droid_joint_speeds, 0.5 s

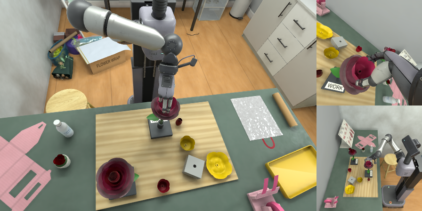R joints 140 33 67 112 92 79 -88, 473 -40 1206, 4 5 -100, 95 -31 2, 64, tips 12 1 104, 19 78 105, 5 78 105, -8 35 50. Torso joints 838. Base. Camera 761 -179 1713, -47 18 -86, 18 98 10

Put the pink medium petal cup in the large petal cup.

[-0.01, 0.00, -0.02, 0.02, -0.02, -0.02, 0.04, 0.39, 0.000, 0.000, 0.000, 0.000, 0.000, 0.000, 0.000, 0.000, 0.000, 0.000, 0.000, 0.000, 0.000, 0.000, 0.000, 0.000]
